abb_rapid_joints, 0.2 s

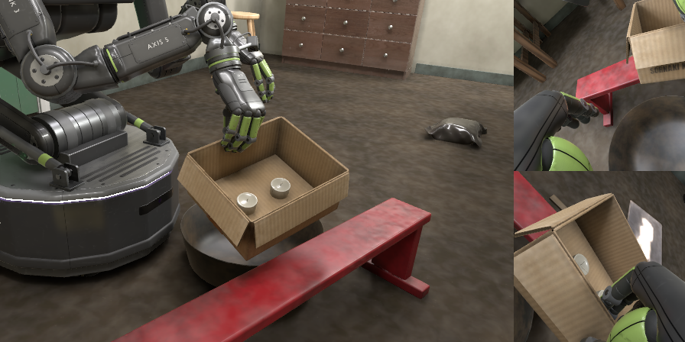R joints 31 6 -37 92 -1 -99 47, 498 -87 395, -19 -4 -98, 95 -26 -17, 13, tips 16 25 125, 22 53 126, 5 52 125, -13 49 122, -27 49 109. L joints 8 5 -25 126 -8 -97 23, 411 108 442, 0 0 -100, -100 0 0, 96, tips 15 12 123, 21 -106 124, 4 -106 125, -13 -107 122, -28 -104 102. Torso joints 17. Camera 849 -820 690, -35 85 -39, 91 41 6
T_ROB_R: MoveAbsJ [30.6,6.0,-36.7,92.0,-0.7,-99.0,46.5], vmax, fine, tool0;
T_ROB_R: g_MoveTo 12.8;
T_ROB_R: Set_thumb [16.3,24.6,124.5];
T_ROB_R: Set_index [22.0,53.3,126.2];
T_ROB_R: Set_middle [5.4,51.6,125.0];
T_ROB_R: Set_ring [-12.6,49.4,121.7];
T_ROB_R: Set_little [-26.7,49.0,109.2];
T_ROB_L: MoveAbsJ [7.8,5.4,-24.6,125.6,-7.5,-96.8,23.2], vmax, fine, tool0;
T_ROB_L: g_MoveTo 96.0;
T_ROB_L: Set_thumb [15.0,12.0,123.1];
T_ROB_L: Set_index [21.1,-105.7,124.2];
T_ROB_L: Set_middle [4.0,-106.2,125.3];
T_ROB_L: Set_ring [-12.6,-106.9,121.5];
T_ROB_L: Set_little [-28.2,-104.4,102.2];
Set_torso [17.5];

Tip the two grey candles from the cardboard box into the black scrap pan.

T_ROB_R: MoveAbsJ [31.8,5.7,-35.9,91.9,5.8,-101.2,52.9], vmax, fine, tool0;
T_ROB_R: g_MoveTo 0.0;
T_ROB_R: Set_thumb [16.6,62.7,109.5];
T_ROB_R: Set_index [19.1,30.2,114.6];
T_ROB_R: Set_middle [5.2,42.5,120.0];
T_ROB_R: Set_ring [-11.6,44.3,119.2];
T_ROB_R: Set_little [-27.1,48.8,108.8];
T_ROB_L: MoveAbsJ [7.7,5.4,-24.6,125.5,-7.5,-96.6,23.2], vmax, fine, tool0;
Set_torso [18.7];
